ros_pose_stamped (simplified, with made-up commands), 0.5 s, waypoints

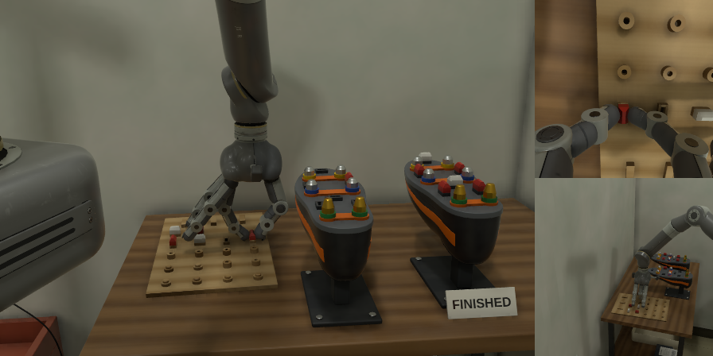R 676 47 33, -2 3 -100, -48 88 3, 8, tips 0 -17 176, 30 116 164, 0 14 178, -30 115 165. Base. Camera -159 -379 427, 86 40 -30, 41 -91 -3
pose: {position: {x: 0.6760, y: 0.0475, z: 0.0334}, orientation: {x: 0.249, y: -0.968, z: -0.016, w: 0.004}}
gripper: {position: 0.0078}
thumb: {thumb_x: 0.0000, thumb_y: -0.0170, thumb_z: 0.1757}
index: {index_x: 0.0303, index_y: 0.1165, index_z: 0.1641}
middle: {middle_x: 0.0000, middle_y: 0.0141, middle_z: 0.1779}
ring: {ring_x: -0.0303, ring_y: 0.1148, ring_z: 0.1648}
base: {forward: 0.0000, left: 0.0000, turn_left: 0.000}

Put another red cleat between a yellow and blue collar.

pose: {position: {x: 0.6737, y: 0.0428, z: 0.0690}, orientation: {x: 0.248, y: -0.968, z: -0.016, w: 0.004}}
gripper: {position: 0.0000}
thumb: {thumb_x: 0.0000, thumb_y: -0.0125, thumb_z: 0.1742}
index: {index_x: 0.0303, index_y: 0.1145, index_z: 0.1661}
middle: {middle_x: 0.0000, middle_y: 0.0078, middle_z: 0.1755}
ring: {ring_x: -0.0303, ring_y: 0.1054, ring_z: 0.1706}
base: {forward: -0.0001, left: 0.0000, turn_left: 0.000}
